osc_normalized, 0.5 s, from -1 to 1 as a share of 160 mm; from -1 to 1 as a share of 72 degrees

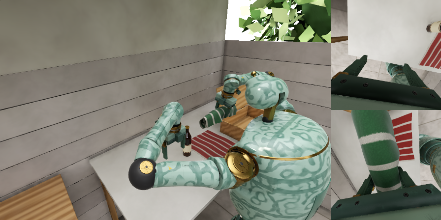R 395 -151 329, 20 0 -98, -98 1 -20, 62. L 359 270 294, 0 -1 -100, 1 -100 1, 100. Base. Camera -128 690 827, 71 -55 -44, -63 -77 -5

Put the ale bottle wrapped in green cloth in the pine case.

[0.000, 0.000, 0.000, 0.000, 0.000, 0.000, 0.05, 0.000, 0.000, 0.000, 0.000, 0.000, 0.000, -0.82, 0.000, -0.136, 0.000]
